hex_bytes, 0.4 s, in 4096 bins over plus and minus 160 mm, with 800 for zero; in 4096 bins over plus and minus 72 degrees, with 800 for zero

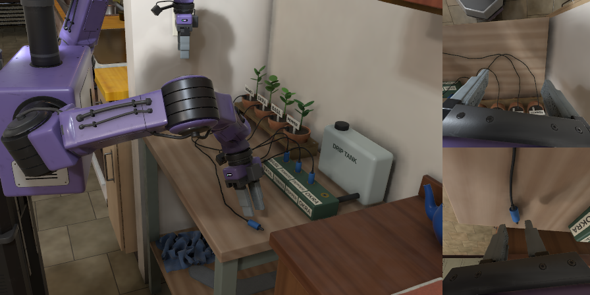R 107 640 932, 31 91 -29, 69 0 73, 32. L -110 382 1454, 0 100 0, -16 0 99, 94. Base. Camera 696, 2 45 89, 100 -4 0

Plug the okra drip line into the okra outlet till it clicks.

8518008B0800800800A9C800800800800800800000800800800
